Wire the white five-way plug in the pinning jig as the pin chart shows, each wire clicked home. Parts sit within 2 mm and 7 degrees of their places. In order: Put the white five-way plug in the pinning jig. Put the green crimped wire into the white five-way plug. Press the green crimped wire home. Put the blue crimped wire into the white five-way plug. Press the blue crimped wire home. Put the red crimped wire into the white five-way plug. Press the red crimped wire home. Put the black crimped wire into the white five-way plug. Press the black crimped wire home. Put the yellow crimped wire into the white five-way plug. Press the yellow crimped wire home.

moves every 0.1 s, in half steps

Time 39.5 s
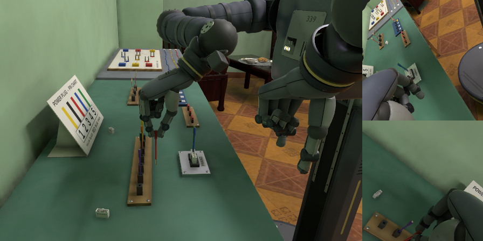C523 R485562381492600498401492492000t515538625i516555626m507544567r490541560l479540554e489517461 L535547335499600500509500400035t515488625i515419626m506457574r490460566l479461560e610498291

R560508582500500498500t501508498i501493498e488492554
R562508576t501509497i501492497m500501499r500501499l500501500e487466544
R562506560500500500500i501491497m500501498l500501499e493456520
R559506540500500500500t501510497i502490497m500501498r500501498e498454496
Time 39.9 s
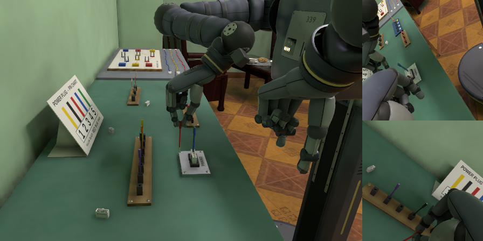C523 R498564397492600497401492491000t515539625i516555626m507544566r490542559l479541554e487511470 L535547335499600500509500400035t515488625i515419626m506457574r490460566l479461560e610498291

R547506519m500500498r499501498l500501498e500460484
R532506507m500500498r499501498e501478482
R516504502t501508497i501492497
Rt501505498i500494498m499500500
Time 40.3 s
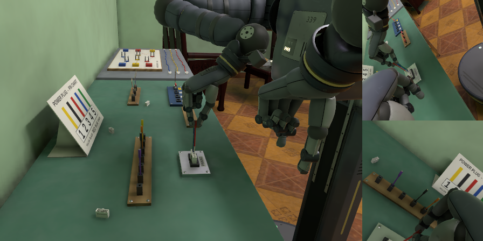C523 R505565400492600497401492491000t515539625i517555626m507545564r490543557l478542552e487506467 L535547335499600500509500400035t515488625i515419626m506457574r490460566l479461560e610499291

Ri500495498m500500502r500499502l501499501
Rm500499503l501499502
Rm500499503r500499503
R500500504498500500500
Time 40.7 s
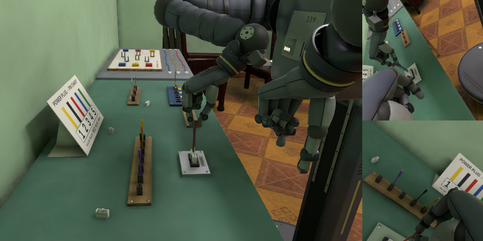C523 R506565400493600497401492491000t515538624i516555626m506544566r490542559l479541553e487506467 L535547335499600500509500400035t515488625i515419626m506457574r490460566l479461560e610498291

R500502508498500502500
R498506506
R500510502
R500514500
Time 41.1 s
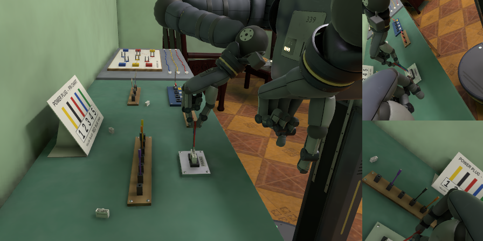C523 R505566401492600496401491492000t515538624i516555626m506544567r490542560l479541554e487507468 L535547335499600500509500400035t515488625i515419626m506457574r490460566l479461560e610498291

R500516498m500500501l500500501
R500518500
R500518500
R500512500
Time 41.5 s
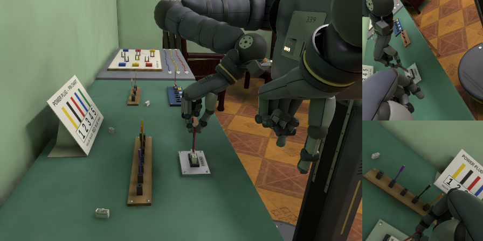C523 R505570400492600496401491491000t515538624i516555626m506544568r490542560l478541555e487509468 L535547335499600500509500400035t515488625i515419626m506457574r490460566l479461560e610498291

hold
hold
hold
Rt500503499i500497499
Rt500501500i500499500
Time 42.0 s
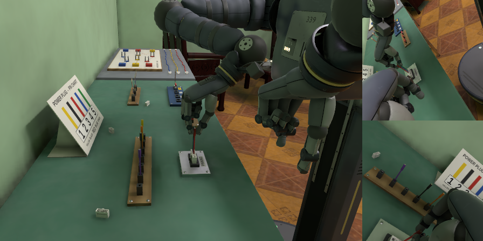C523 R505571400492600496401491491000t515538624i516555626m506544568r490542560l478541555e487510468 L535547335499600500509500400035t515488625i515419626m506457574r490460566l479461560e610498291

Rt500498500i500502500
R500494500t500497500i500503500
R500482500t500496500i499504500
R500472500502500500500t500493500i499507500m500500501r500499501l500500501e500480498
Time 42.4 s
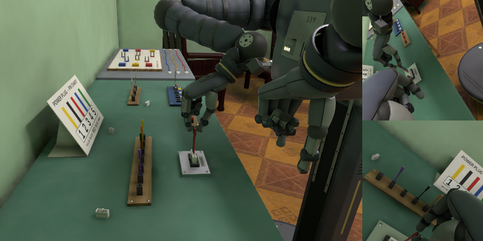C523 R505568400492600496401491492002t515535625i516559626m506544568r490542560l478541555e487509468 L535547335499600500509500400035t515488625i515419626m506457574r490460566l479461560e610498291

R502474498504500498500t500495500m500499503r500500502l500500502e500470492
R502480496504500498500m500499504r500500502e504470488
Rr500500502l500500502
R500496500502500500500m500500502r500500502
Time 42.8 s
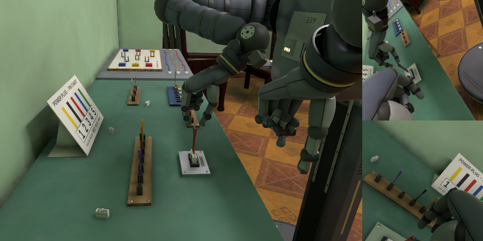C523 R506565400493600499401492491008t515531624i515563626m506543572r490541563l478540557e487504466 L535547335499600500509500400035t515488625i515419626m506457574r490460566l479461560e610499291

Rm500501502r500500502
Rr500500502l501500501
R498500500
R484500498r500499501
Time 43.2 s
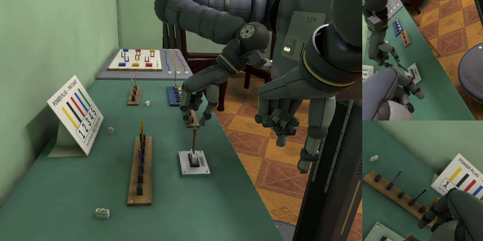C523 R505564400493600499401493491008t515530625i515564626m506544574r490541565l478540558e487503466 L535547335499600500509500400035t515488625i515419626m506457574r490460566l479461560e610499291

R470498497r500499501l500499501
R478502499
R492508500
R500514500
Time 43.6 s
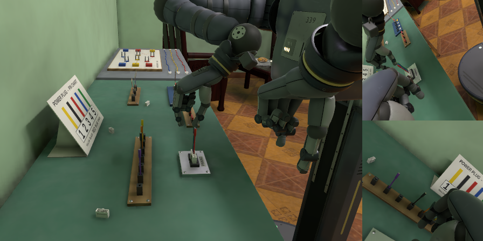C523 R501566399493600499401493491008t515530625i515564626m506544574r490540566l478539559e487504468 L535547335499600500509500400035t515488625i515419626m506457574r490460566l479461560e610499291

R502514500l501500501
R504514502
R506520504i500499499
Rt499496501
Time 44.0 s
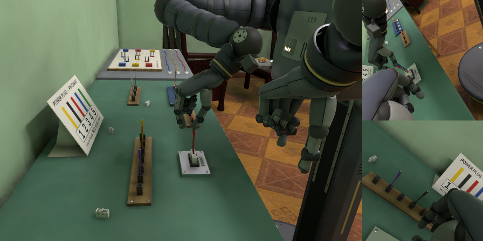C523 R502567399492600499401492491002t516536623i515563625m506544574r490540566l479539560e487505468 L536547335499600500509500400035t515488625i515419626m506457574r490460566l479461560e610499291

Rt499493502
R496508500t499491502
R494500500t499490503
R494492502t500491502e502488498
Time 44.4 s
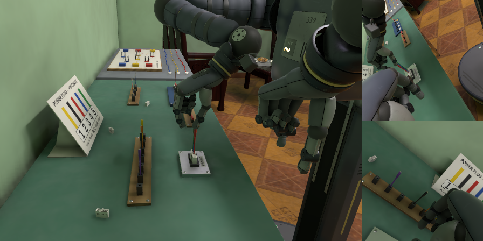C523 R501566399493600499401493491008t515530625i515563625m506544574r490540566l479539560e487505468 L535548335499600500509500400035t515488625i515419626m506457574r490460566l479461560e610499291

R498488502t500493502
R500490500t500499500
Rt500503499
R500498500t500505499
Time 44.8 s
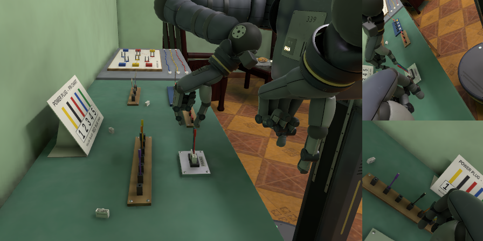C523 R501565400493600499401493491010t515528625i515563625m506544574r490540566l479539560e487503469 L535547335499600500509500400035t515488625i515419626m506457574r490460566l479461560e610498291

hold
hold
R484498498t500499500i500503501
R464498497t500498500
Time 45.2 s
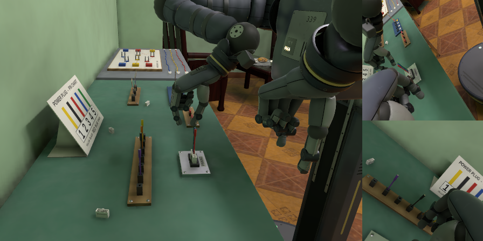C523 R499564399492600499401492491009t515530625i515564625m506544574r490540566l479539560e487503469 L536547335499600500509500400035t515488625i515419626m506457574r490460566l479461560e610498291

R442500496i500502500
R424502492e497490528
R414504490
R416506492
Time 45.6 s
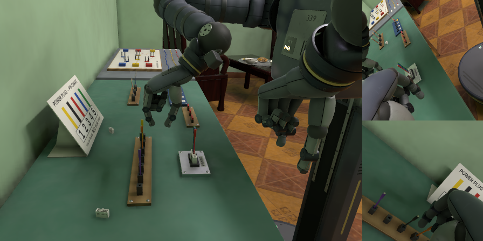C523 R482565397493600500401493491011t515528625i516565625m506544574r490540566l479539560e486502475 L535547335499600500509500400035t515488625i515419626m506457574r490460566l479461560e610498291

R434514494
R454522495
R476526499
R492524500
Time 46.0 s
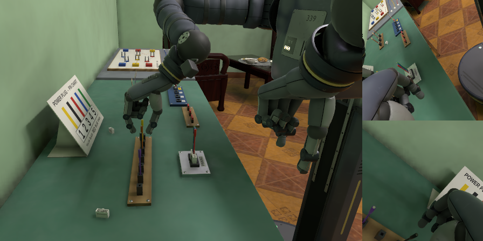C523 R473570396493600500401493491011t515528625i516565625m506544574r490540566l479539560e486505477 L535547335499600500509500400035t515488625i515419626m506457574r490460566l479461560e610498291

R500514500
hold
hold
hold
R502508502t500506500i500496500e500498498
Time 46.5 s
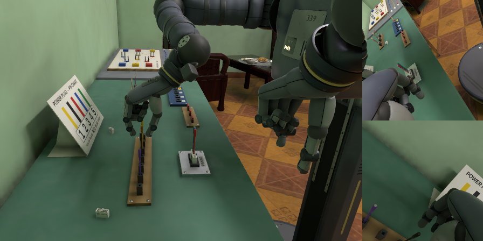C523 R473571396493600499401493491011t515528625i516565625m506544574r490540566l479539560e486506476 L535547335499600500509500400035t515488625i515419626m506457574r490460566l479461560e610498291

R502514502
R500510500t500506500i500496500
Rt500505500i500496500
Rt500505500i500496500
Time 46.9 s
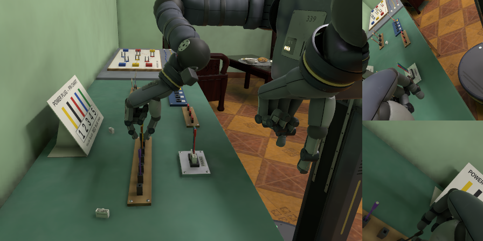C523 R473573397493600499401492491002t515535625i516560625m506544574r490540566l479539560e486506476 L535547335499600500509500400035t515488625i515419626m506457574r490460566l479461560e610498291

Rt500505500i500496500
Rt500505500i500495500
Rt500505500
R500494502t501504499i501497499
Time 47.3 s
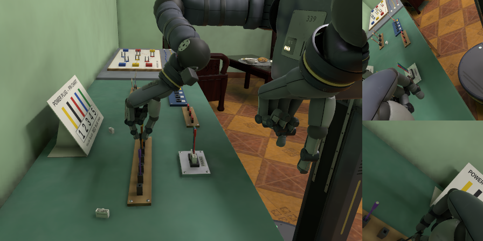C523 R473573397493600499401492491000t515539625i516557626m506544574r490540566l479539560e486506476 L535547335499600500509500400035t515488625i515419626m506457574r490460566l479461560e610498291

R500486502t501508497i501493497m500500497r500500498l500500498
R500472500t501509496i501492496r500500497
R502462500t501510497i502490497m500500497l501500497
R510460500m500500497r500500497
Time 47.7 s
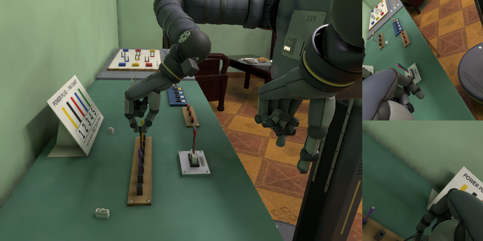C523 R473568397493600499401492491000t515540624i516556625m506544571r490540563l479539558e486503477 L535547335499600500509500400035t515488625i515419626m506457574r490460566l479461560e610498291

R522464501m500500497r500500497l501501498
R548480501m500500497l500500498e502484488
R574494500498500500500m500500497r500500497l500500498e501492480
R590504501e501504474
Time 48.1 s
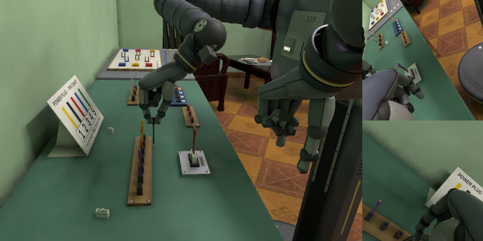C523 R484563397492600498401492491000t515540625i517556626m506544568r490540560l479540555e486500475 L535547335499600500509500400035t515488625i515419626m506457574r490460566l479461560e610498291

R592508501498500498500m500500497r500501497l500501498e503514466
R582508502e505514462
R566506502m500500497r500501498l500501498e505510466
R546506503500500500500e505508472
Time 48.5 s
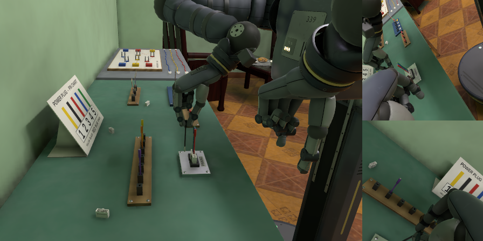C523 R502564397493600497401493491000t515540625i517556626m506544565r490541558l478541553e487503467 L535548335499600500509500400035t515488625i515419626m506457574r490460566l479461560e610499291

R530504503
R516502502m500501499r500501499l500501499
hold
hold
